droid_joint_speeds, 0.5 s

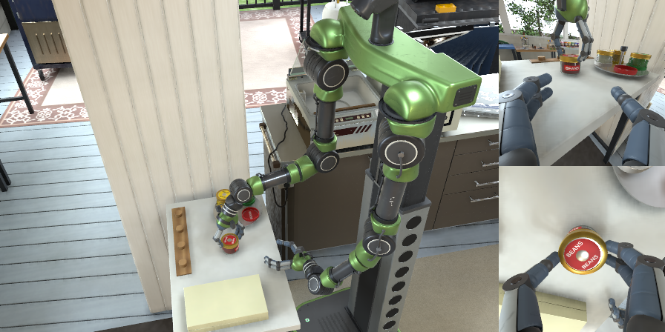R joints -1 -7 94 12 -49 159, 480 -198 921, 0 -1 -100, -96 -28 0, 63, tips 0 -40 145, 12 41 146, -12 40 147. L joints -34 -4 40 120 -69 -60, 331 -92 898, 68 -74 -1, -74 -68 -2, 88, tips 0 53 145, 12 -52 147, -12 -52 147. Torso joints 830. Base. Camera 764 1060 2336, -23 -74 -63, -94 33 -5

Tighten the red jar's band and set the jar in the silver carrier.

[0.04, -0.10, 0.21, 0.55, -0.45, -0.98, 0.62, 0.000, 0.000, 0.000, 0.000, 0.000, 0.000, 0.000, 0.000, 0.000, 0.00, 0.00, 0.00, 0.00, 0.00, 0.00, 0.30, 0.000, 0.000, 0.000, 0.000, 0.000, 0.000, 0.000, 0.000, 0.000, 0.001, 0.000, 0.000, 0.000]
